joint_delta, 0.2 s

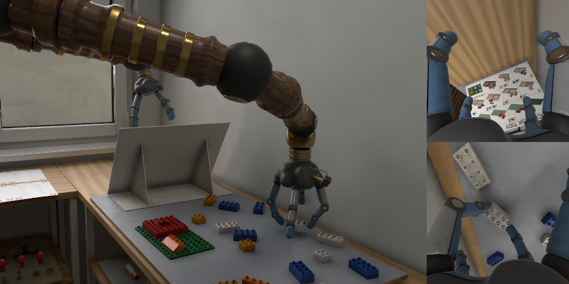R joints 32 76 -103 65 82 -72 -95, 817 -243 51, 0 0 -100, -65 76 0, 59, tips 0 -39 179, 145 0 158, 0 40 179, -143 0 161. L joints -6 81 85 78 -70 -104 132, 725 555 253, 10 -23 -97, 92 38 0, 195, tips 0 110 179, 110 0 179, 0 -110 179, -110 0 179. Torso joints 363. Base. Camera 33 -1056 469, 52 84 -18, 85 -52 2

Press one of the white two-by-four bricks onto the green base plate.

R533525495589500485584483t500521489i492500506m500469485r507500505 L500499501501501501499500 T501 B500500500
